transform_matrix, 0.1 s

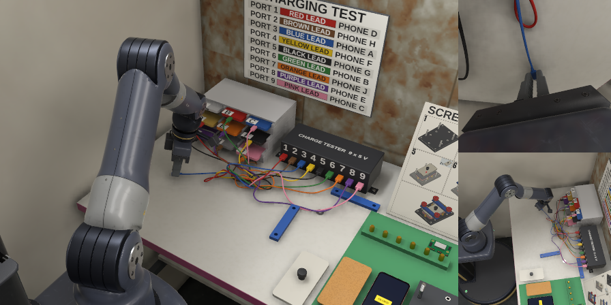R 515 221 32, -15 18 -97, -81 -59 1, 11. Base. Camera -325 -537 980, 65 44 -62, 55 -83 -2
matrix: 0.574 -0.806 -0.147 0.515 -0.785 -0.592 0.183 0.221 -0.234 0.011 -0.972 0.032; gripper: 0.011
base: 0.000 0.000 0.000

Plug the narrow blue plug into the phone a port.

matrix: 0.467 -0.876 -0.122 0.522 -0.853 -0.482 0.198 0.245 -0.232 0.012 -0.973 0.052; gripper: 0.005
